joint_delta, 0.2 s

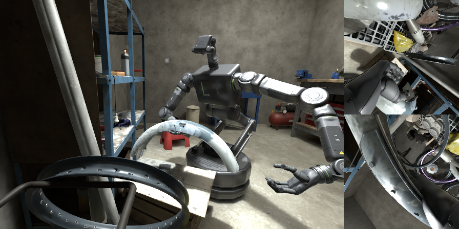R joints 52 26 -82 103 -98 -64 -65, 517 -2 659, 39 18 91, 84 33 -42, 29, tips 55 104 74, 27 143 97, 4 153 102, -17 145 98, -40 123 85. L joints 71 75 -96 56 16 73 -152, 515 481 531, 40 -87 30, -38 14 91, 44, tips 15 -17 124, 21 -76 125, 4 -76 125, -12 -77 122, -27 -79 109. Torso joints 29. Camera 1162 565 869, -71 -67 -22, -69 72 2

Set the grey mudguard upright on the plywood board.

R506519481466459496571499t501500500i500499501m500500500r500500500l500498502 L499499500499500501499501t500500500i500500500m500500500r500500500l500500500
